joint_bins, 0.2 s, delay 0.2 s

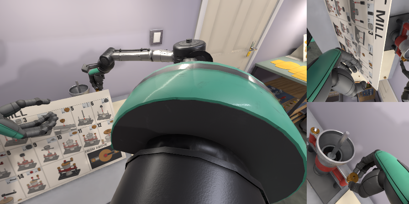R joints 52 90 -60 85 78 -42 22, 481 -590 159, 3 0 -100, 94 -33 3, 19, tips 19 27 125, 21 64 126, 4 58 125, -10 42 62, -22 40 56. L joints 82 -4 -75 66 103 -68 140, 419 -286 283, -27 -95 -17, 1 -18 98, 30, tips 15 -24 124, 21 -69 126, 4 -69 125, -12 -70 122, -28 -72 109. Torso joints 336. Base. Head -73 38. Camera 43 -83 565, 20 -76 -62, -96 -29 4

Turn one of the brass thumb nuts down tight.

128 128 128 128 128 128 128 67 129 118 130 129 135 129 124 133 129 128 128 128 128 128 128 128 128 128 128 128 128 128 79 128 128 128 128 128 128 128 128 128 128 128 128 128 128 128 128 128 128 128 128 128
